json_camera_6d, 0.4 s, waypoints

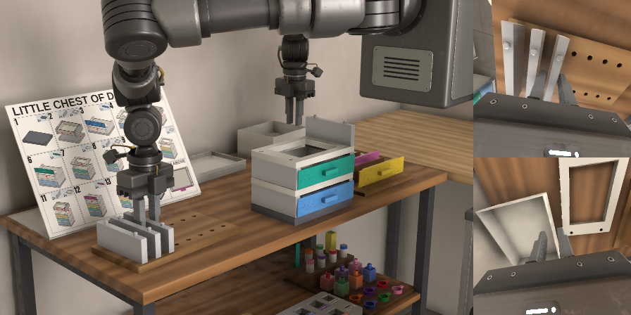R 166 -107 2066, 1 96 28, 75 18 -64, 21. L -179 136 1439, 1 96 28, 68 -21 71, 24. Camera 1361, 0 -96 -28
{"right": {"position": [0.166, -0.107, 2.066], "rotation": [0.662, -0.213, 0.718, 0.749, 0.179, -0.638], "gripper": 0.021}, "left": {"position": [-0.179, 0.136, 1.439], "rotation": [-0.735, -0.185, 0.652, 0.678, -0.209, 0.705], "gripper": 0.024}}

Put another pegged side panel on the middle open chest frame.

{"right": {"position": [0.166, -0.107, 2.066], "rotation": [0.662, -0.213, 0.719, 0.749, 0.179, -0.638], "gripper": 0.021}, "left": {"position": [-0.178, 0.133, 1.439], "rotation": [-0.736, -0.186, 0.651, 0.677, -0.209, 0.705], "gripper": 0.000}}
